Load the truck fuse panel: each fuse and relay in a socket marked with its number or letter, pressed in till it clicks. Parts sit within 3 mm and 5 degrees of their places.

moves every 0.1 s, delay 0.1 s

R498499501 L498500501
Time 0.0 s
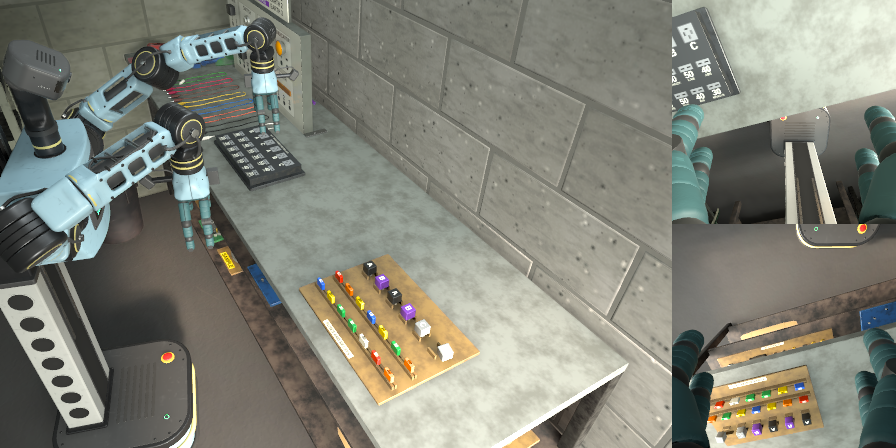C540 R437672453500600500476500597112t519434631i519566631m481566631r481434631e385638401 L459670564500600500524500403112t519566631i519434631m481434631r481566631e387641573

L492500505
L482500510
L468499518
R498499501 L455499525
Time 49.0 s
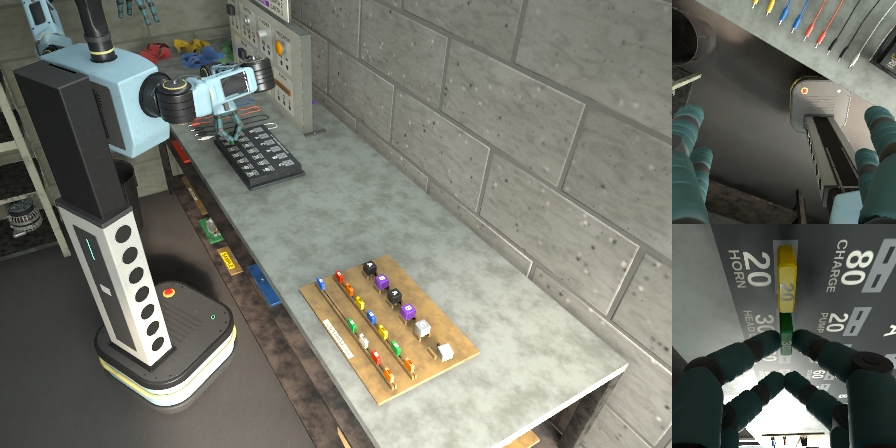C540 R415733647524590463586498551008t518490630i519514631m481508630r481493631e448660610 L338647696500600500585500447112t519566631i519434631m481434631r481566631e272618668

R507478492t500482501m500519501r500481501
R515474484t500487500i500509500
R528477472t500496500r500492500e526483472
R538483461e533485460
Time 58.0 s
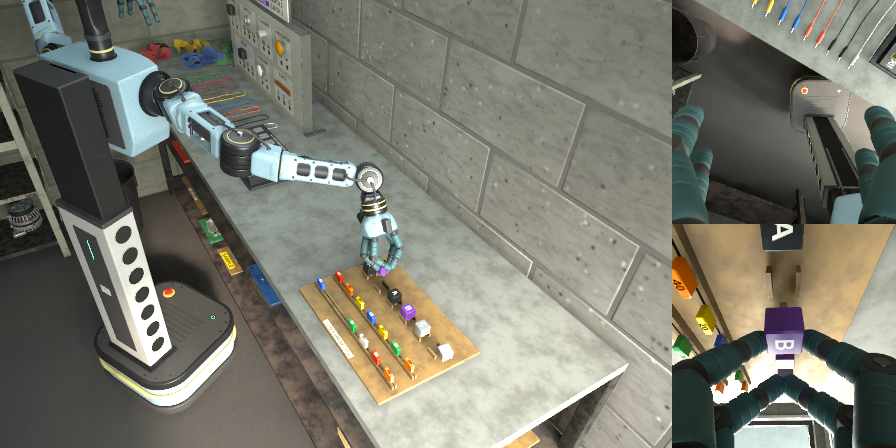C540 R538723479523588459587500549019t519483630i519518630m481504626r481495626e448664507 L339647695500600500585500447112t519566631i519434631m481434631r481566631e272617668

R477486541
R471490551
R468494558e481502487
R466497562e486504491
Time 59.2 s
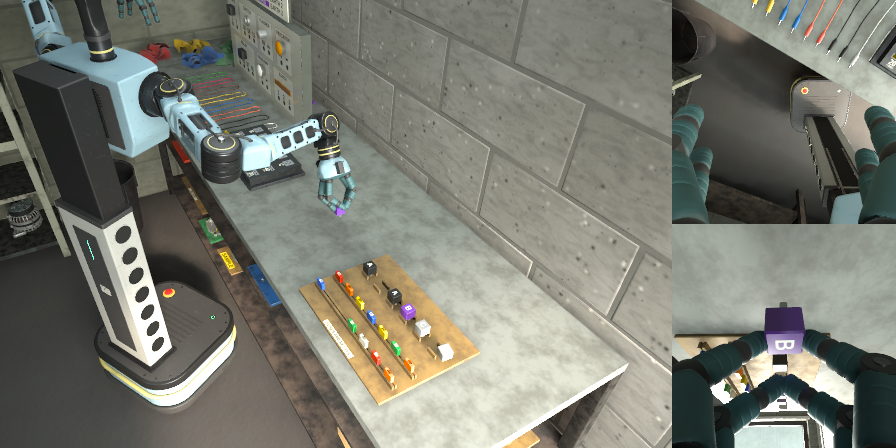C540 R508718535524588459587499550019t518483629i519518630m481504626r481495626e443664503 L339647695500600500585500447112t519566631i519434631m481434631r481566631e272617668

R465500564e527498521
R466499564501500500500e530498526
R466499564e533496532
R466499563e535492538
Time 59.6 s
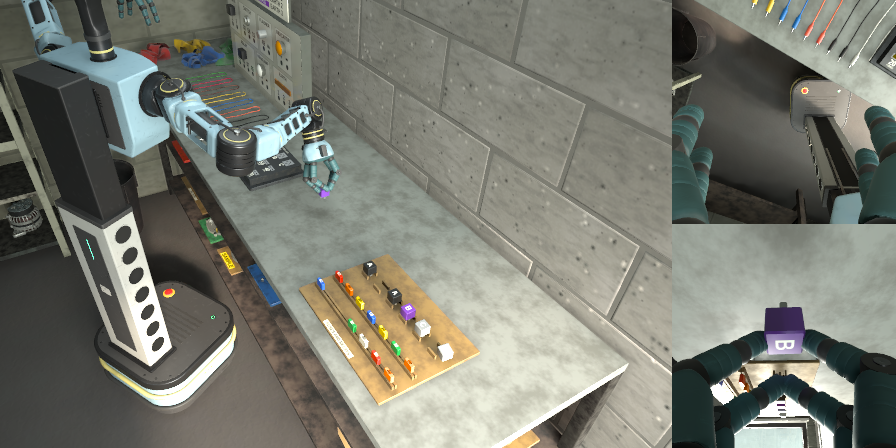C540 R497718557524588460587499550019t518483629i519518630m481504626r481495626e452663511 L339647695500600500585500447112t519566631i519434631m481434631r481566631e272617668

R465500563t500530484i500454466e536489544
R465500563
R465500563
R465499564
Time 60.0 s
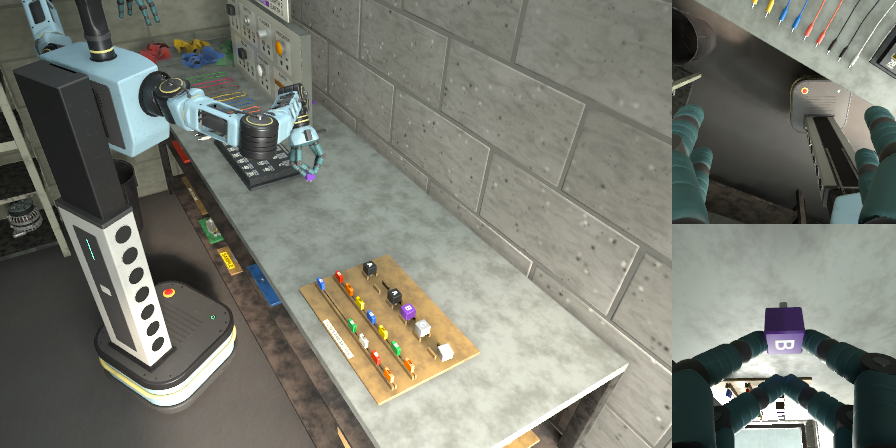C540 R485718578525588460587499550019t518483629i519518630m481504626r481495626e464659527 L339647695500600500585500447112t519566631i519434631m481434631r481566631e272617668

R466499564
R465499564501499501500
R465500563
R465500563e506489573
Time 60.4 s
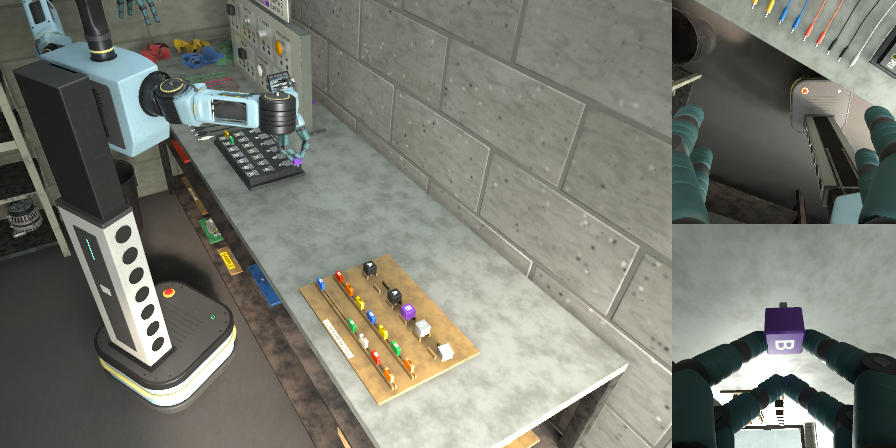C540 R474718599525588460586499551019t518483629i519518630m481504626r481495626e471654549 L339647695500600500585500447112t519566631i519434631m481434631r481566631e272617668

R465500563
R466499564
R466499564
R465499564
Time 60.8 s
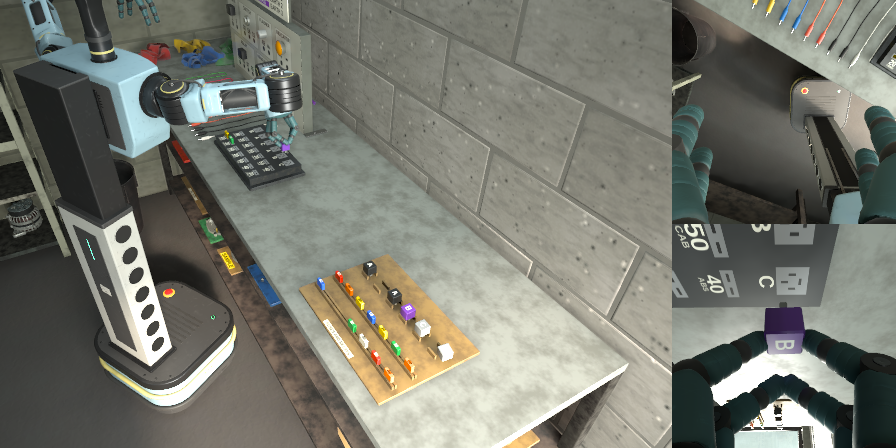C540 R463718620525588460586499551019t518483629i519518630m481504626r481495626e470652573 L339647695500600500585500447112t519566631i519434631m481434631r481566631e272618668

R465499564
R465500563
R465500563e466504562
R466500562e460503560
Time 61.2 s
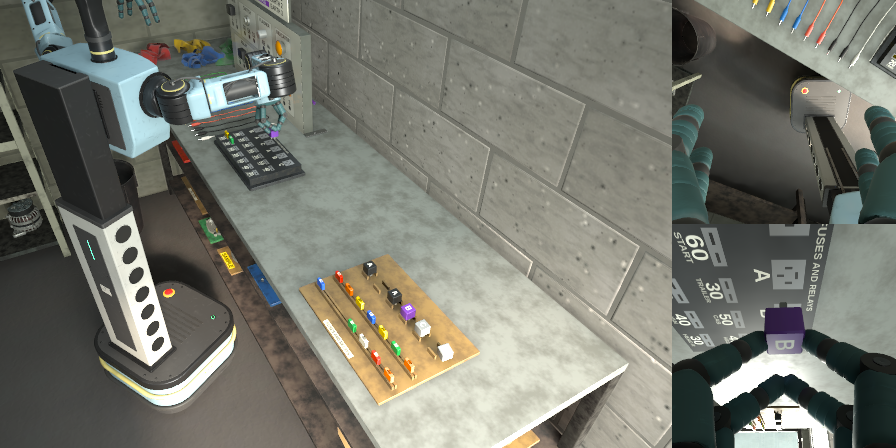C540 R452718641524588460586500551019t518483629i519518630m481504626r481495626e461653595 L339647695500600500585500447112t519566631i519434631m481434631r481566631e272618668

R467500559
R470501554
R475502546
R479504537
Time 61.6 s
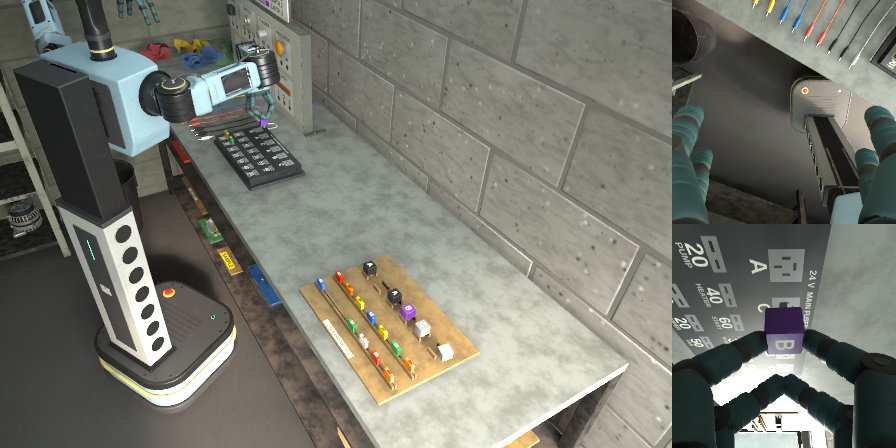C540 R441718661524588459586500551019t518483629i519518630m481504626r481495626e446655612 L338647696500600500585500447112t519566631i519434631m481434631r481566631e272617668

R485505527
R490507518
R495506510
hold
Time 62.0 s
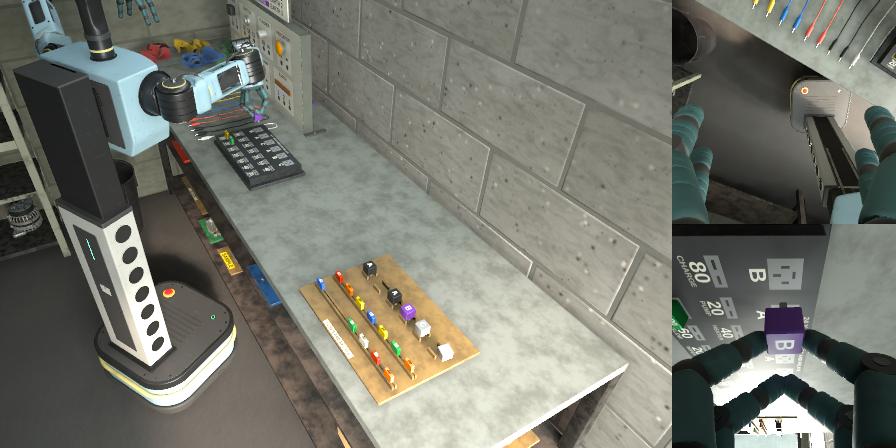C540 R436720670524588460586500551019t518483629i519518630m481504626r481495626e437658618 L338647696500600500585500447112t519566631i519434631m481434631r481566631e272617668

R499501501
R500500499501499500500
hold
hold
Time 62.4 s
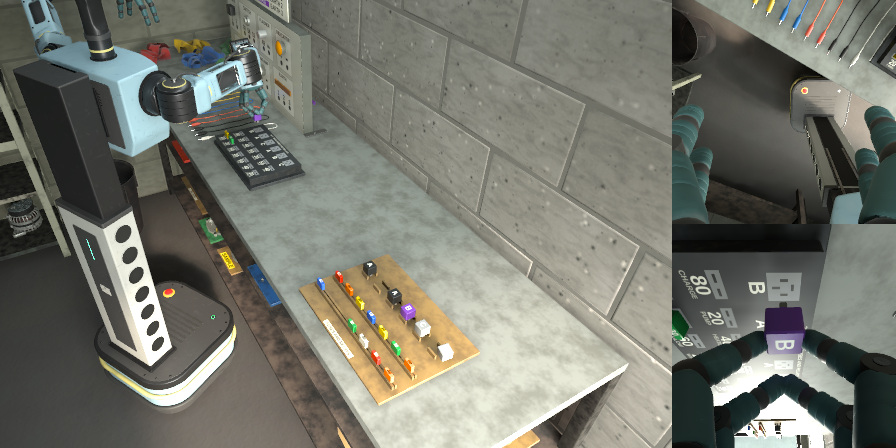C540 R435721671524589461586499551019t518483629i519518630m481504626r481495626e437658618 L338647696500600500585500447112t519566631i519434631m481434631r481566631e272617668

hold
Rt501529485i500454465
hold
hold
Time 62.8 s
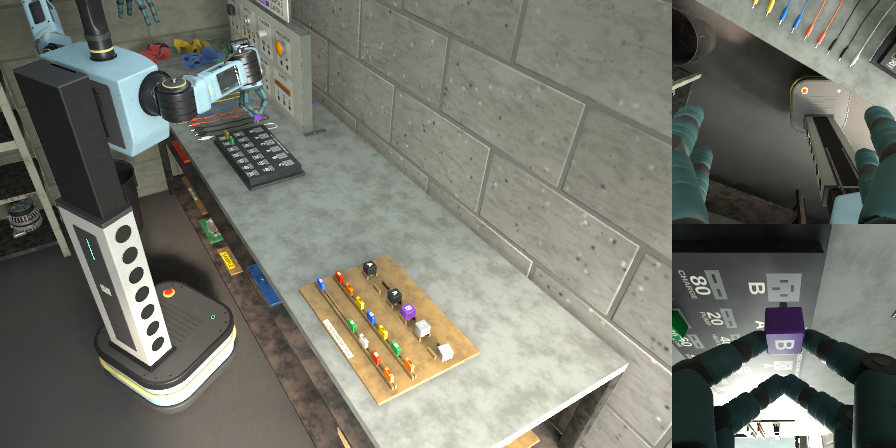C540 R436721671524589461586499551019t519483630i519518630m481504626r481495626e437658618 L338647696500600500585500447112t519566631i519434631m481434631r481566631e272617668

R502500497
hold
hold
hold
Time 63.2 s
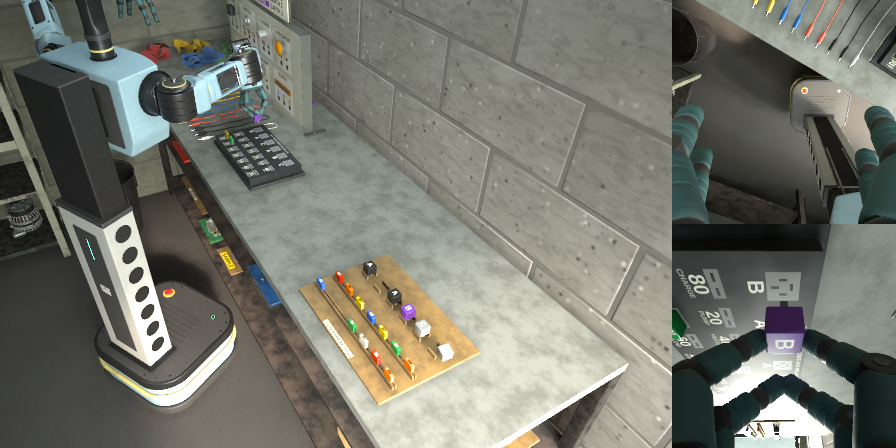C540 R436721671524589461586499551019t519483630i519518630m481504626r481495626e438658618 L338647696500600500585500447112t519566631i519434631m481434631r481566631e272617668

hold
R500506498
R500513498500499499500
R500517498
R500516499
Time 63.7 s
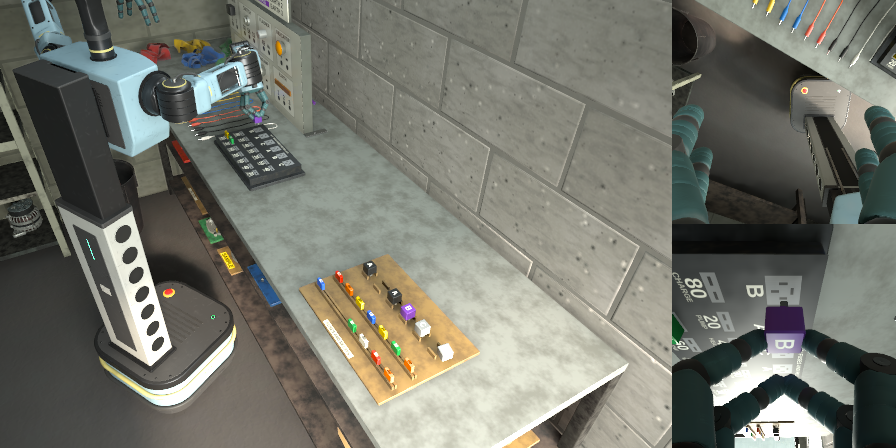C540 R436725670525588461585499552019t519483630i519518630m481504626r481495626e437660618 L338647696500600500585500447112t519566631i519434631m481434631r481566631e272617668

R500513499
R500509498
R500507498
R500507498
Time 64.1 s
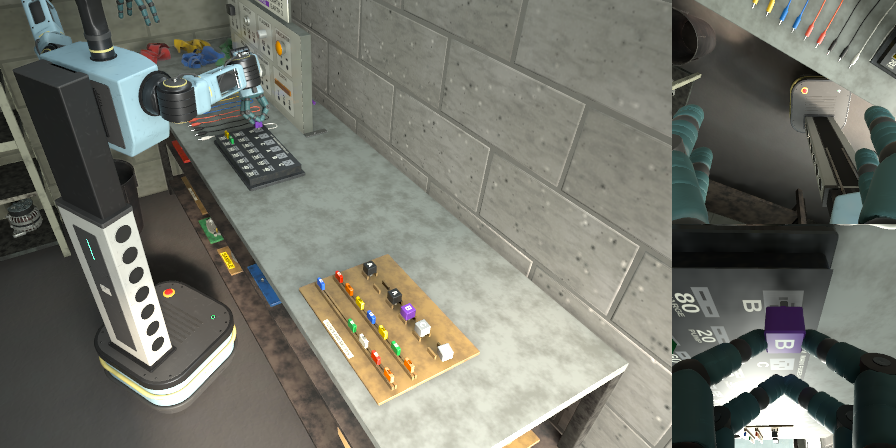C540 R436728671526588461585498552019t519483630i519518630m481504626r481495626e436662618 L338647696500600500585500447112t519566631i519434631m481434631r481566631e272617668

R500508498
R500509498
hold
hold
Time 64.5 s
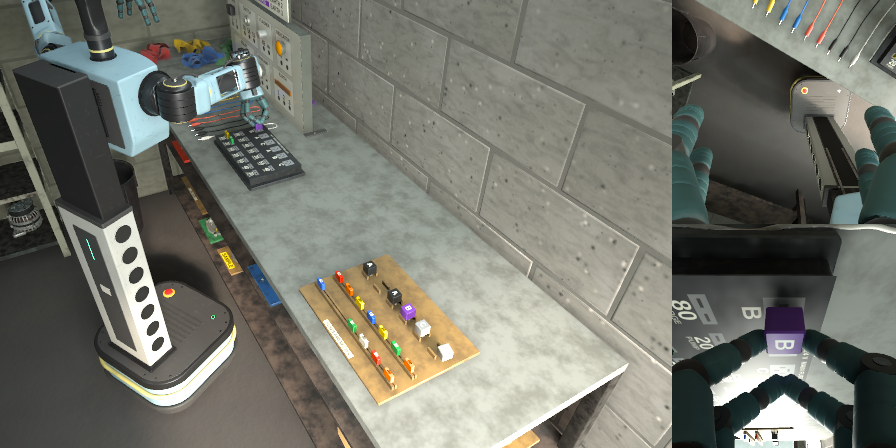C540 R436730670526589461585498552019t519483629i519518630m481504626r481495626e436663618 L338647695500600500585500447112t519566631i519434631m481434631r481566631e272617668

hold
R501507498
R501510498
R501513498
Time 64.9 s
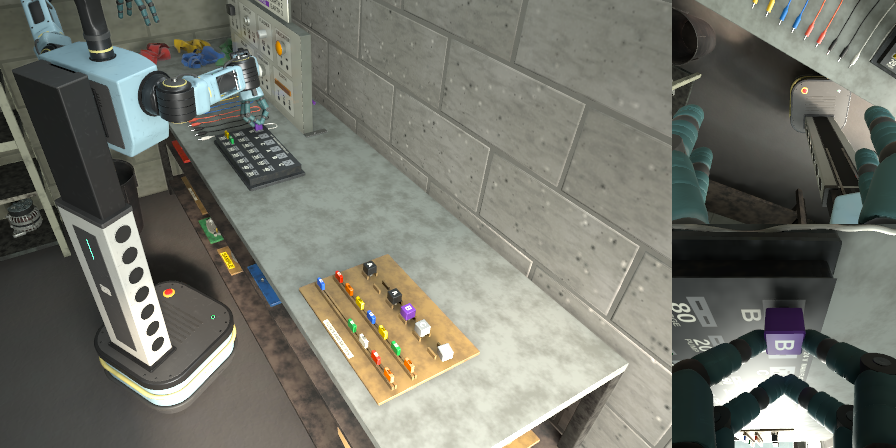C540 R436731671526589462585498552019t519483629i519518630m481504626r481495626e436664618 L338647695500600500585500447112t519566631i519434631m481434631r481566631e272617668

R501515497t500531483i500455468
R502514497
R501511497
R501507498
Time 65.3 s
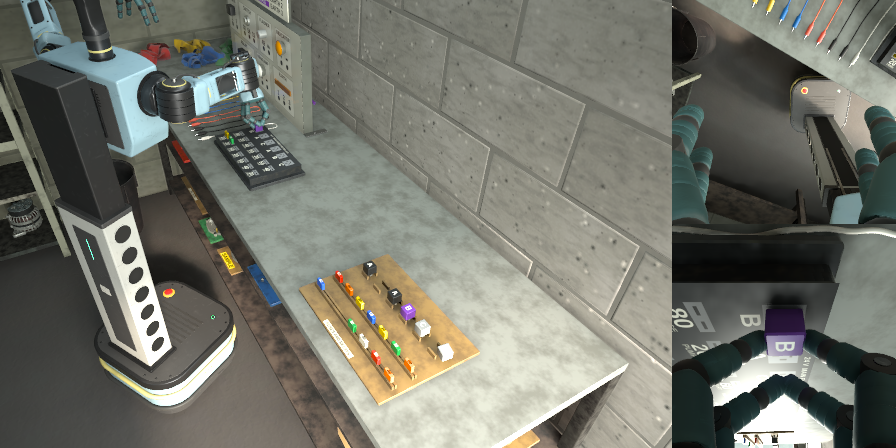C540 R436732670526589462585498552019t519483629i519518630m481504626r481495626e435665619 L338647695500600500585500447112t519566631i519434631m481434631r481566631e272617668

R501502499
R500499499
R500497499e498496502
R500497499
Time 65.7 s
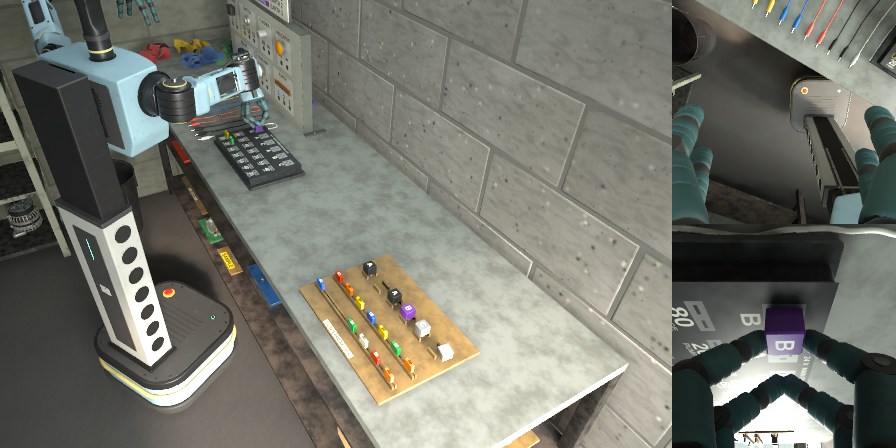C540 R436732670525589461585498552019t519483629i519518630m481504626r481495626e435664618 L339647696500600500585500447112t519566631i519434631m481434631r481566631e272618668

hold
hold
hold
hold
Rt500517493i500474488m500483489r500517490
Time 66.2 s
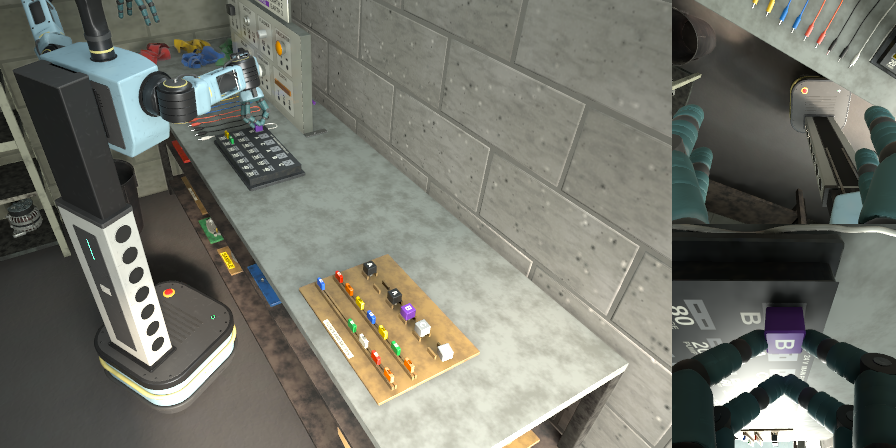C540 R436732670526588461585498552020t519482630i519519631m481505626r481494627e435663619 L338647696500600500585500447112t519566631i519434631m481434631r481566631e272618668

Rt499500500i500501500m500499500r500499500
Rt500498500i500502500m500502500r500498500
Rt500496500i500504500m500504500r500496500
Rt500492500i500508500m500514502r500488502
Rt500490501m500516503r500485503
Rt500495501i500504500m500515503r500485503
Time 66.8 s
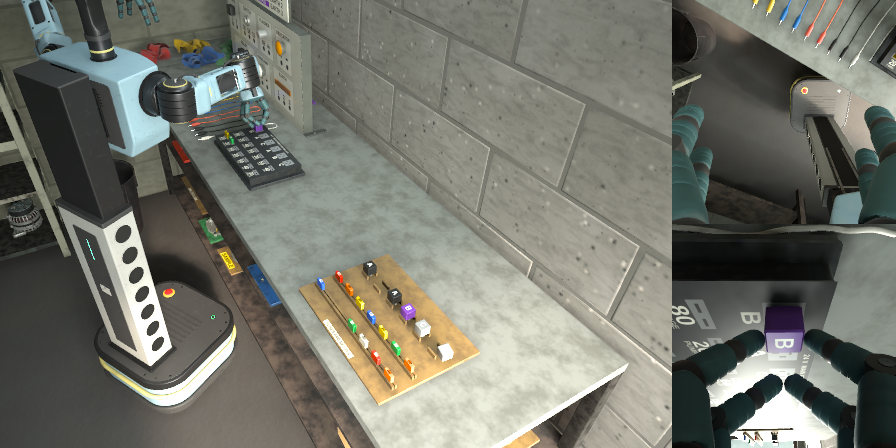C540 R436731671526588461585498552033t519476630i519525631m481513628r481487628e435663619 L338647696500600500585500447112t519566631i519434631m481434631r481566631e272618668

Rm500510502r500490502
R500496498m500507501r500494501
R500490498m500504501
R502482494r500498501
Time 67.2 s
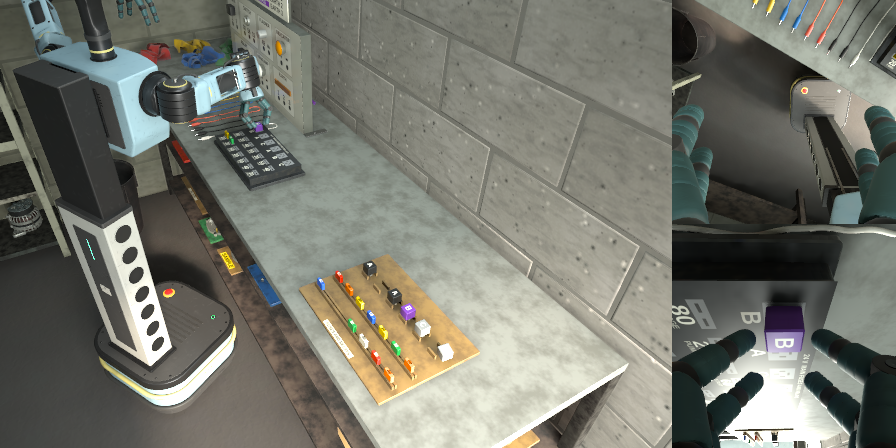C540 R436731671526588461585498552039t519472631i519528631m481525630r481475630e436663619 L338647696500600500585500447112t519566631i519434631m481434631r481566631e272618668

R506475487
R513474474
R521479459
R527486447e548484458 Le502499501
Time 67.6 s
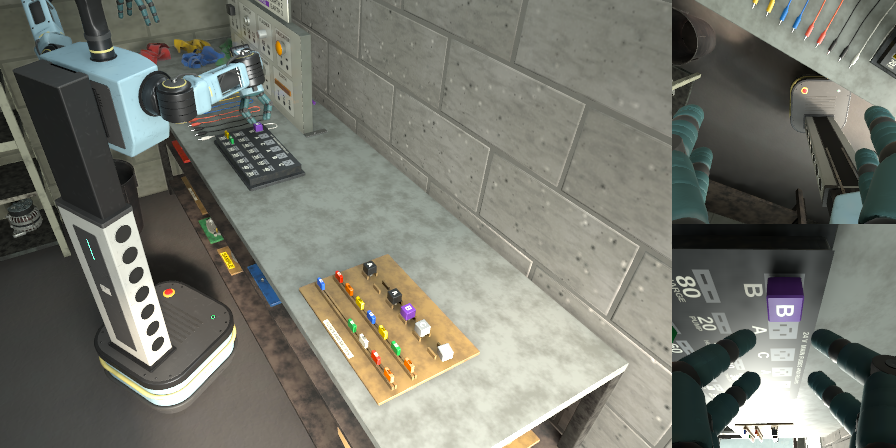C540 R438723666526589462585498552039t519472631i519528631m481527631r481473631e445658613 L338647696500600500585500447112t519566631i519434631m481434631r481566631e272618668

R531493440e547486451
R532497437499501501500
R532499436499502501500
R532500436
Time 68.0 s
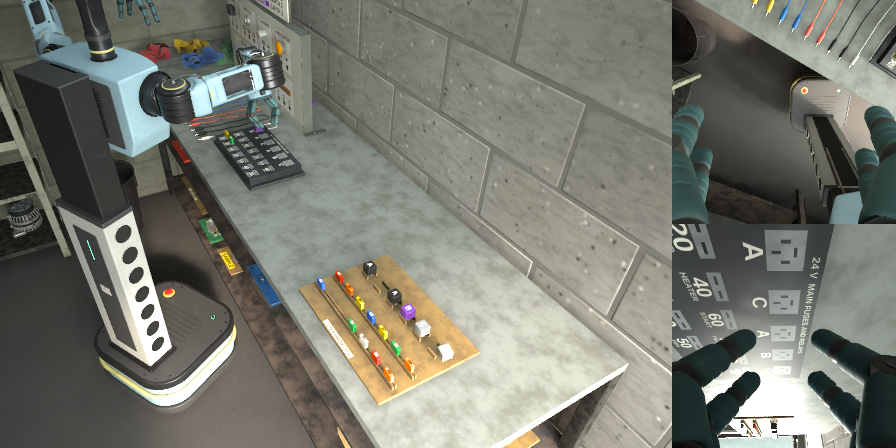C540 R448721647526589462585498552039t519472631i519528631m481527631r481473631e461654595 L339647695500600500585500448112t519566631i519434631m481434631r481566631e272618668

R532501436
R532501436
R532501436499501500500e517499437
R532501436e512500434
